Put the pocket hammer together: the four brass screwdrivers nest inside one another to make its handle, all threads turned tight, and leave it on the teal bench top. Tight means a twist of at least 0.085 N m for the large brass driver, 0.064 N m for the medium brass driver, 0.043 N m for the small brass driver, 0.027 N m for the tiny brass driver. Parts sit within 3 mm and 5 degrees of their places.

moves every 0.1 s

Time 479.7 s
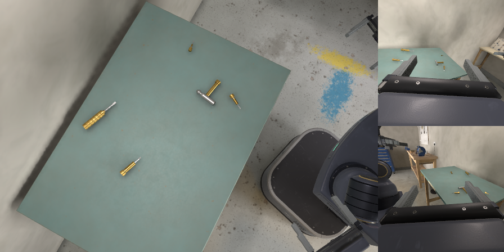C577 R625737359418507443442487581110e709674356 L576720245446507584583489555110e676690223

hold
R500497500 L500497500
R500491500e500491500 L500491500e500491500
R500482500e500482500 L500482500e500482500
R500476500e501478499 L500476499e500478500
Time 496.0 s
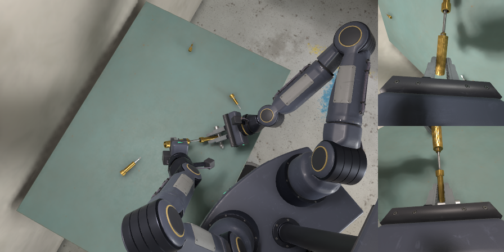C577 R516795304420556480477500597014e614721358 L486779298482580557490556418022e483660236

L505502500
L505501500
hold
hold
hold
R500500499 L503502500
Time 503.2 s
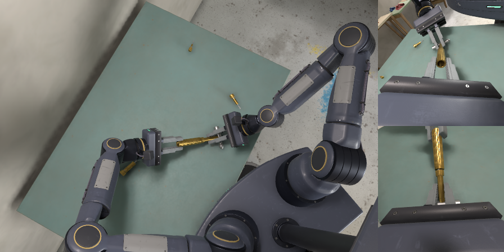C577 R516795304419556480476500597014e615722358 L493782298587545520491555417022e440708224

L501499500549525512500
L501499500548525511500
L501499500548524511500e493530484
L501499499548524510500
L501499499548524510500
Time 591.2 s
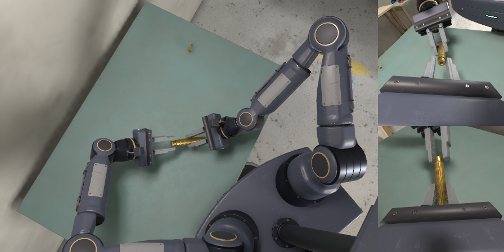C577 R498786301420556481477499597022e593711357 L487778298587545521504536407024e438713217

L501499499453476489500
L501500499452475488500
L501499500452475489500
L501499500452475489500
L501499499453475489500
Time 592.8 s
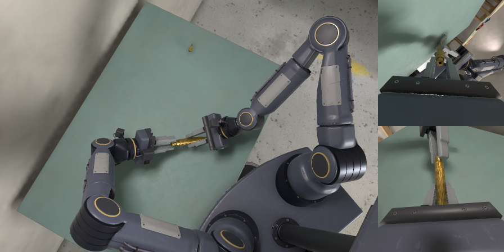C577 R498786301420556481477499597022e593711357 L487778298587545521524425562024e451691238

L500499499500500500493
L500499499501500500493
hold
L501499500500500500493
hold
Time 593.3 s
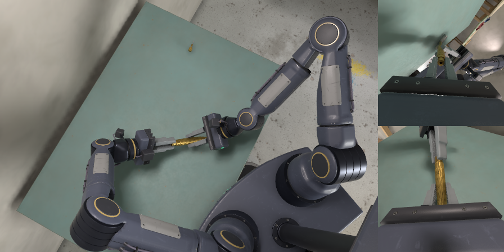C577 R498786301419556481477499597022e593711357 L486778298587545521524425562016e451691238

hold
hold
hold
L501499499520511505500
L501499499540521510500
L501499500548524511500e488513483
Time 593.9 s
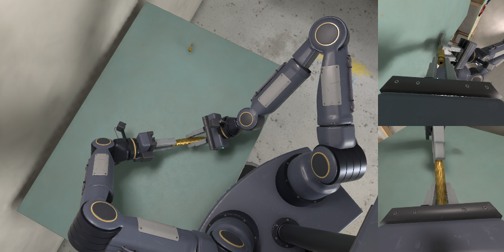C577 R498786301419556481477499597022e593711357 L487778298587546520540412525016e449692236

L501499500549525511500
L501499500549526512500
L501499500548525511500e489515484
L501499499549525511500
L500499499548525511500
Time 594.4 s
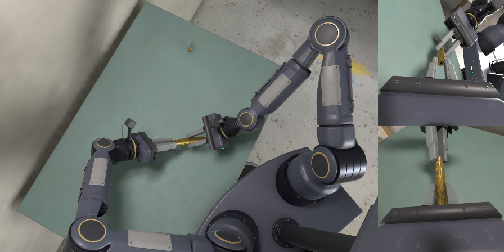C577 R498786301419556481477499597022e593711357 L487778298587545520546444431016e443700227

L500499500548525511500e489522482
L501499500549525511500
L500499500549525511500
L501499500549525511500
L501499500548524511500
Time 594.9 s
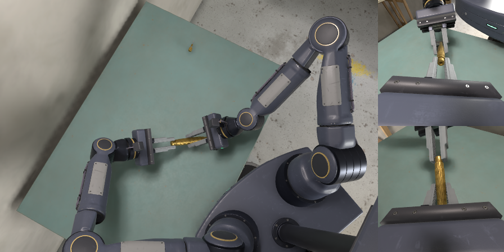C577 R498786301419556482477499597022e593711357 L487778298587545520506531405016e438711219

L501499500549525512500e493529484
L501499500549525512500
L500499500549525511500
L501499500547525511500
L501499500547525511500
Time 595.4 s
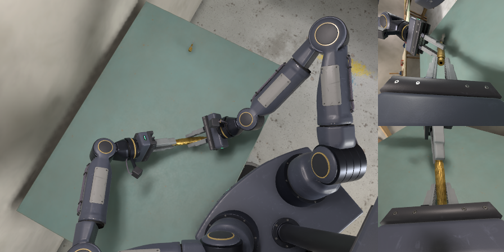C577 R498786301419556482478499597022e593711357 L487778298587546520464585463016e436726212

Re501499500 L501499500549525511500e499534491
L501499500549525511500
L501499499548525511500
L501499500548525511500e503533496
L501499500548525511500
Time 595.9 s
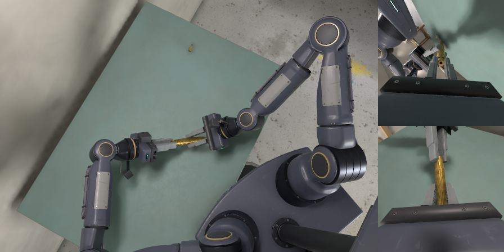C577 R498786301419556482477499597022e593711357 L487778298587546520454558567016e436743208

L501499500548525511500
L501499500549525511500e507532500
L501499500548525511500
L501499500548525511500
L501499500549525511500e509529503
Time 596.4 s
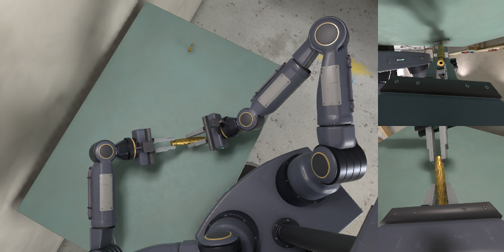C577 R498786301419556482477499597022e593712357 L487778298587546520493472596016e440758208

L501499500548524511500
L501499499548525512500e510526505
L501499500549525512500
L501499500546524511510
L502499500529515507508
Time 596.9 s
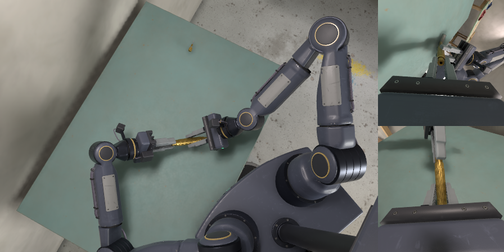C577 R498786301419556481477499597022e593711357 L486778298586546521537415537016e445771210

L502499500511506502500
hold
hold
L501499499
hold
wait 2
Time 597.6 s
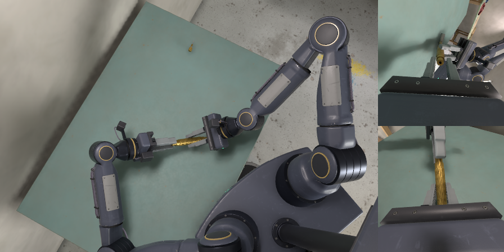C577 R498786300420557481477500597022e593711357 L487778298587545520538413532024e445772211

L496496499e500501501
L490493499500499500500
L484488506497497500500
L482484514492494499508
L491488524482487497500
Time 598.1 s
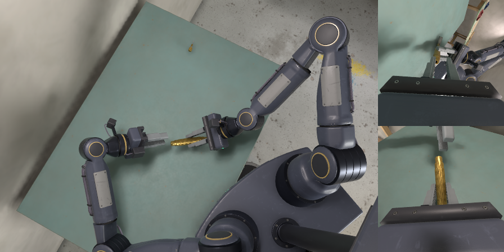C577 R498786301420557481477500597022e593711357 L479773302586546522534416542024e443768214

L503494530474480495500
L508498529470477494500e495485514
L508500524469476493500
L508501521469475492500
L508501519470474491500
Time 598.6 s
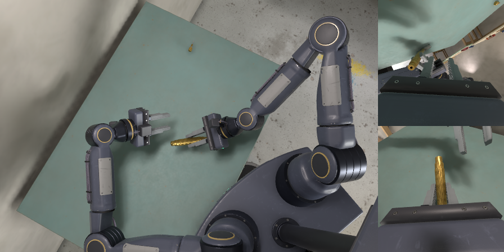C577 R498786301420556481477500597022e593711357 L482773315581550531500448585032e440758220

L507501518471474490500e496486505
L507501519471474489500e497486507
L507501519471474488500e497484508
L507502519472474488500e497482508
L506502518473474487500e497481508
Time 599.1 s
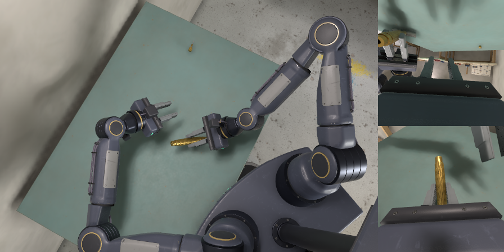C577 R498786301420556481477500597022e593711357 L486774326574554541447508584032e438750224

L507501518474473486500e498482510
L507502518474473486500
L506502518475473485500
L506502519475472484500
L506502519476472483500
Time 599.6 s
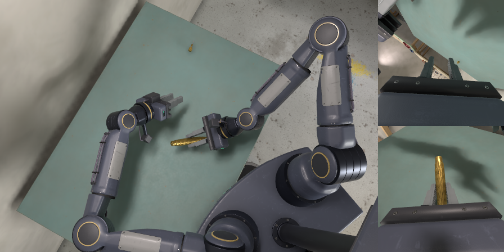C577 R498786301420556481477500597022e593711357 L489776337565556551425557534032e437738229

L506502519477473482500
L505502519477472482500e503482515
L505502519478472481500e505480518
L506502518479472481500e506479518
L505502519479471480500e508477520
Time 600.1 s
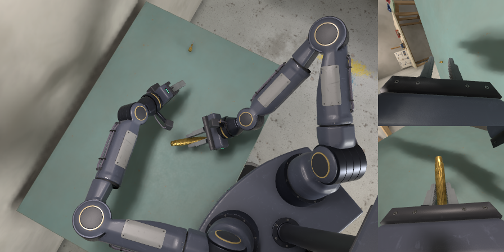C577 R498786301420556481477500597022e593711357 L492777348556557559450581469032e439727238

L505501519481472479500e509476519
L504503518482472479500e510479519
L504503518482472478500e512480521
L504502519483471477500e514480523
L504503518484472477500e515481522
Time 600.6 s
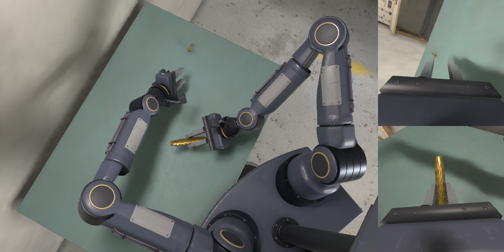C577 R498786301419556481477500597022e593711357 L494779357548557567505574433032e445714249

L504503518485472477500e515486522
L503503519485471476500
L503503519486471475500
L504504519487471474500
L504505521488472475500
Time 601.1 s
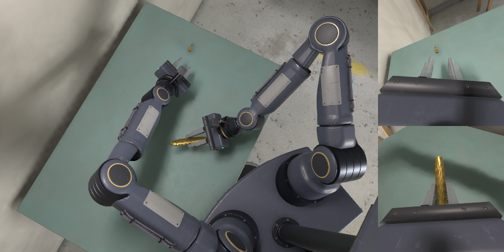C577 R498786301419556481477500597022e593711357 L495781369535557574573533440032e454707260

L504506523490474476500
L505509526492477478500
L505511526494482483500
L504510520496489490500
L504508512498495495500
